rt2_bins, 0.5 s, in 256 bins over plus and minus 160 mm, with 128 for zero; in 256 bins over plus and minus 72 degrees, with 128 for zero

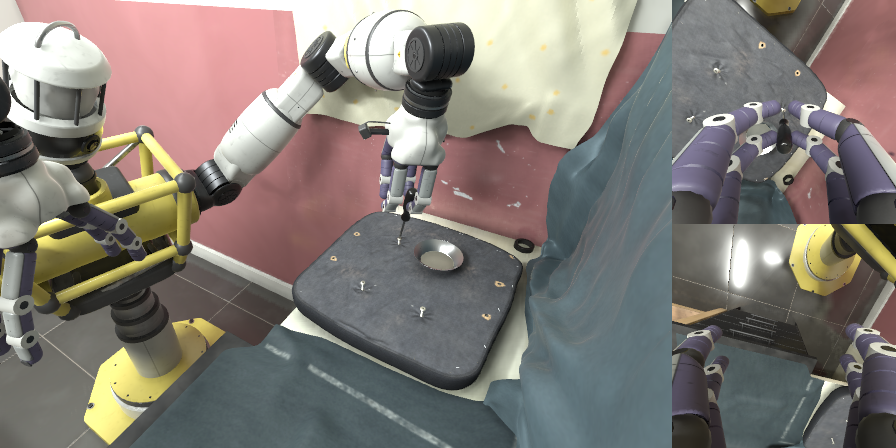R 479 -83 218, 0 0 -100, -58 81 0, 202, tips 29 -117 235, 29 116 235, -29 116 235, -29 -116 235. L 642 555 229, -23 11 -97, -75 61 25, 11, tips 29 19 235, 29 -18 235, -29 -22 235, -29 24 235. Camera 1106 -32 672, -62 53 -58, 65 76 0

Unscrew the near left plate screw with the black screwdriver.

0 128 128 128 128 128 128 0 128 128 128 128 128 128 128 128 128 128 128 128 123 136 134 117 131 84 240 128 128 128 128 128 128 128 128 128 128 128 128
